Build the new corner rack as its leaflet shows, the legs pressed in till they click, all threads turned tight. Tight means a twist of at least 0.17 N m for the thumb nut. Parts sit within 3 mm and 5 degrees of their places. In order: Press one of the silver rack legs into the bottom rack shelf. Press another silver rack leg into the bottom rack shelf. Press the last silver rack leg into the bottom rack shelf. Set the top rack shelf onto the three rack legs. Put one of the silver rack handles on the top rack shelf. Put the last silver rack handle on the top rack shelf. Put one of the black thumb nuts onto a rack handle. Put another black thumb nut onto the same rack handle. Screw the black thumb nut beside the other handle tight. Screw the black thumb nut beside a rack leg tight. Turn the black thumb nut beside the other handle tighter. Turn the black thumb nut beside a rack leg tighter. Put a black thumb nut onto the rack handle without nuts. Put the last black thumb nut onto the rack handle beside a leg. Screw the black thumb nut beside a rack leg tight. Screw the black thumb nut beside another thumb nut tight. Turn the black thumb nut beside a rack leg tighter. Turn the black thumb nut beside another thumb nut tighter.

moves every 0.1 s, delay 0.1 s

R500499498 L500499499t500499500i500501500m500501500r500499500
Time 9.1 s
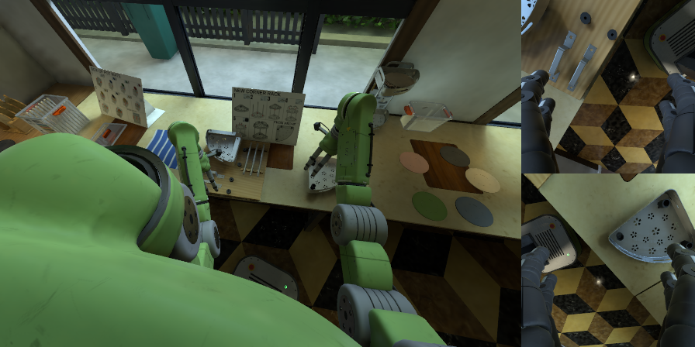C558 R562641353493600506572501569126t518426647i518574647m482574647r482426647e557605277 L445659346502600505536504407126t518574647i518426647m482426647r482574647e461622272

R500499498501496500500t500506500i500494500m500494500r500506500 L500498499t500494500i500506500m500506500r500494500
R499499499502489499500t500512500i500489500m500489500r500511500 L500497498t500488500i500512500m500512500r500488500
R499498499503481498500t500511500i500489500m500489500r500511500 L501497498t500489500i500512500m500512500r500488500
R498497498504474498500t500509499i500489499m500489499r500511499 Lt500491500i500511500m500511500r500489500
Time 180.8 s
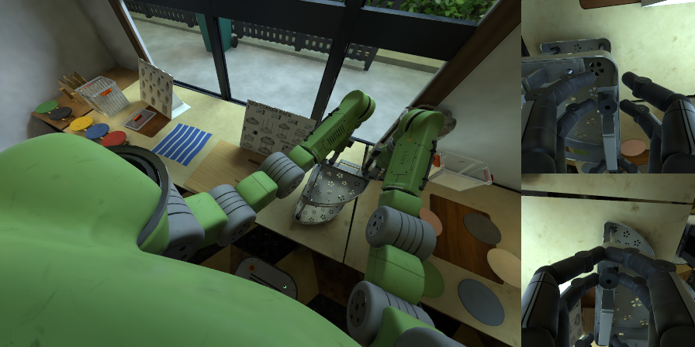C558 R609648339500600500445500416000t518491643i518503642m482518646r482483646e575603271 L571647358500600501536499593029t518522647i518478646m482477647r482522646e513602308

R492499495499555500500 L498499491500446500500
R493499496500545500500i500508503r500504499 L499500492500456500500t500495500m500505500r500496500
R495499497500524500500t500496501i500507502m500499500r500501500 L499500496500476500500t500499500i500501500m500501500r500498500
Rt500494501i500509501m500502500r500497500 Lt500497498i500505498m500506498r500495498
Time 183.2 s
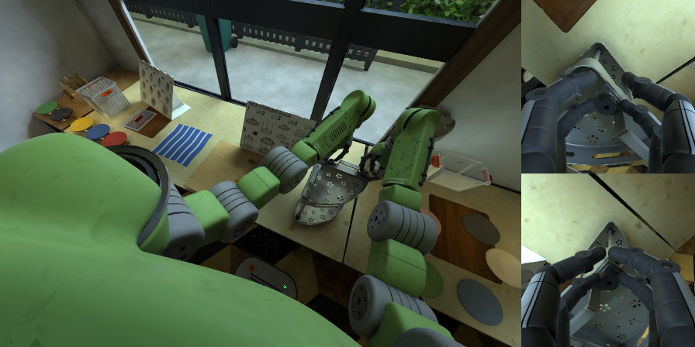C558 R610649342499600500504500400000t518493643i518505641m482518646r482483646e576601273 L573649361500600500584500555027t518522647i518479646m482477647r482523647e514598310

R496499491500555500500t500498501i500502501m500489496r500511496 L493499492500445500500
R494499492500555500500t500494503i500509504m500496499r500503499 L495499492500445501500m500501500
R493499493500555500500e497504498 L497500491499445501500t500495500i500505500m500505500r500494500
R492499495500555500500t500497501i500504502m500494498r500506498e497502497 L499500491499446500500
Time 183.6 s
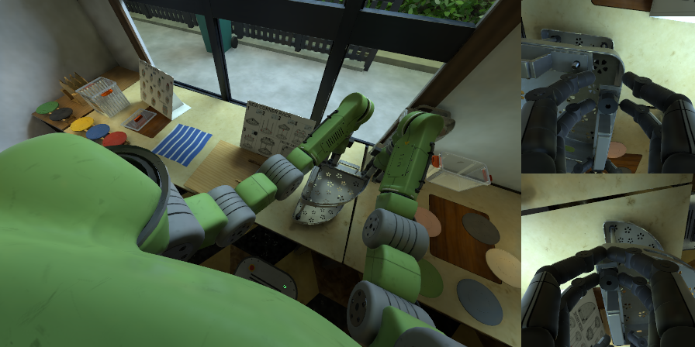C558 R608649339500600500429500429004t518489645i518509644m482518646r482482646e575606271 L571649358500600500516500599029t518522647i518477647m482477647r482523647e513603308

R493499496500545501500r500507498e498505500 L499499493500456500500t500495500i500506500m500505500e502505501
R495499498500524501500t500497500i500503500m500497499r500503499 L498499496500476500500t500495500i500506500m500505500r500499500
Rt500492501i500508501m500502500r500498500 L498499498t500499500i500502500m500501500r500496499
Rt500490502i500510502m500503501r500495501 Lt500496498i500507497m500507497r500490496
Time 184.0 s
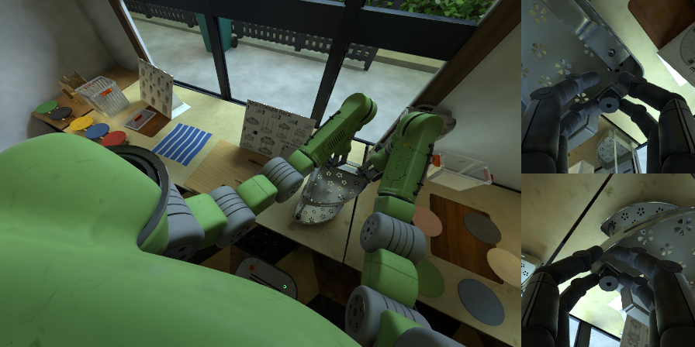C558 R607648337499600501403500474011t518486645i518513645m482520646r482482646e574606270 L571647356500600500465500594015t518516647i518484647m482483647r482520648e513604307

R500499500500488500500t500493501m500503500 L498500500499507500500t500492496i500512494m500513494r500482493
R503499501500467499500m500503500 L497499501500517500500t500488495i500517492m500519492r500478491
R505499502500451499500r500499500 L497499503500525500500t500491496
R505499504500446500500i500501500m500501500 L498499503500529500500i500507497
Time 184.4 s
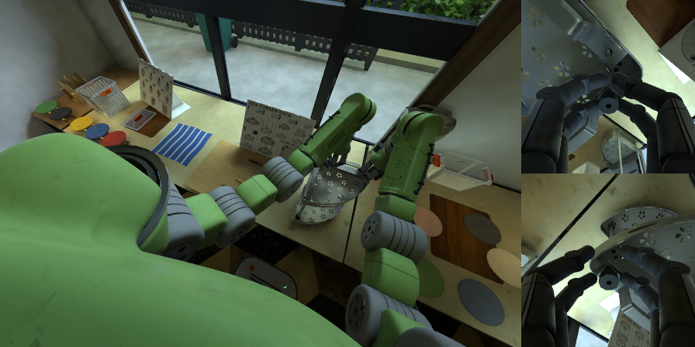C558 R608648338500600500417500445028t518478646i518522647m482523647r482478647e574603271 L571648356500600500481500598000t518508643i518495642m482484646r482517646e513603308

R504499505500446500500 L498499503500529500500t500501501i500498501m500510497r500488496
R502498507500445500500m500499500 L499498503500528500500t500506503i500491504m500502500r500495499
R500499507500445500500t500505500i500495500m500495500r500506500 L499498503500528499500t500506502m500502499
R498499507501445500500 L500499503500528499500t500503501i500496502m500505498r500492498
